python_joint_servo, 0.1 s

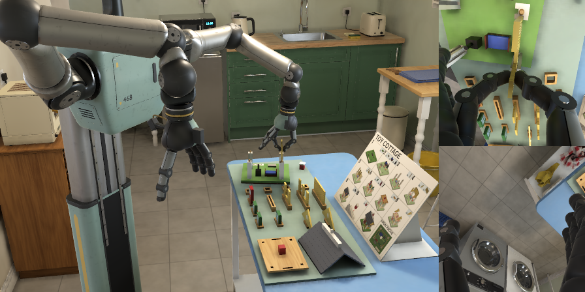R joints 138 40 -130 111 -73 31 62, 496 -253 1242, 0 0 -100, 0 100 0, 126, tips 0 -75 145, 23 74 147, 0 74 147, -23 74 147. L joints 77 96 -105 91 -68 4 -65, 283 624 954, -10 -7 -99, 86 49 -12, 0, tips 0 10 144, 23 -77 145, 0 -7 146, -23 -86 142. Torso joints 886. Base. Camera 1114 -978 1722, -54 75 -39, 82 57 -3
right.servo_j([2.415, 0.701, -2.263, 1.931, -1.272, 0.541, 1.091])
right.gripper.move(0.126)
right.move_thumb(0.000, -0.075, 0.145)
right.move_index(0.023, 0.074, 0.147)
right.move_middle(0.000, 0.074, 0.147)
right.move_ring(-0.023, 0.074, 0.147)
left.servo_j([1.344, 1.667, -1.825, 1.584, -1.191, 0.075, -1.142])
left.gripper.move(0.000)
left.move_thumb(0.000, 0.010, 0.144)
left.move_index(0.023, -0.077, 0.145)
left.move_middle(0.000, -0.007, 0.146)
left.move_ring(-0.023, -0.086, 0.142)
torso.move(0.886)
base.move(0.000, 0.000, 0.000)

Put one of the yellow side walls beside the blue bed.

left.servo_j([1.316, 1.643, -1.851, 1.563, -1.137, 0.082, -1.138])
left.move_thumb(0.000, 0.001, 0.139)
left.move_middle(0.000, 0.011, 0.137)
left.move_ring(-0.023, -0.089, 0.141)
